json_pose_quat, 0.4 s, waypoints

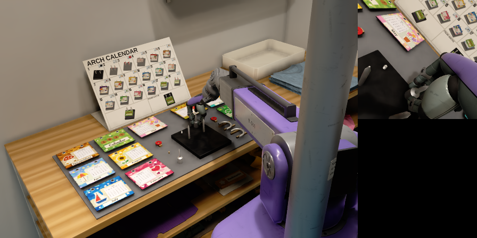R 690 -244 48, -2 0 -100, 98 19 -2, 10, tips 14 35 121, 24 61 122, 6 59 123, -8 29 66, -16 31 57. Base. Camera -244 536 785, 69 -51 -51, -63 -78 -6
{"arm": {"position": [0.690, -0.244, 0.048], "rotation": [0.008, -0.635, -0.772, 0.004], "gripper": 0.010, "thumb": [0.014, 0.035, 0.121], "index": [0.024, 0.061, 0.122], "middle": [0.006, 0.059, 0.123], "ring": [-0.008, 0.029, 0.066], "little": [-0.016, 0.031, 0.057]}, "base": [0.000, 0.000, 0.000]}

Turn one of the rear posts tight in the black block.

{"arm": {"position": [0.691, -0.242, 0.049], "rotation": [0.000, -0.890, -0.455, 0.005], "gripper": 0.000, "thumb": [0.017, 0.050, 0.115], "index": [0.023, 0.054, 0.121], "middle": [0.006, 0.052, 0.119], "ring": [-0.008, 0.029, 0.063], "little": [-0.016, 0.031, 0.058]}}
